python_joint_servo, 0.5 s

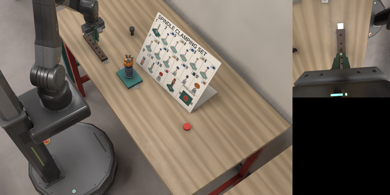R joints -41 32 109 0 39 -51, 385 197 938, 0 0 -100, -100 -4 0, 7. Torso joints 499. Base. Camera -72 -977 2249, 30 46 -83, 83 -55 0
arm.servo_j([-0.715, 0.552, 1.902, 0.001, 0.685, -0.894])
arm.gripper.move(0.007)
torso.move(0.499)
base.move(0.000, 0.000, 0.000)

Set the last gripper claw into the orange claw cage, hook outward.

arm.servo_j([-0.551, 0.396, 1.945, -0.007, 0.802, -1.393])
arm.gripper.move(0.000)
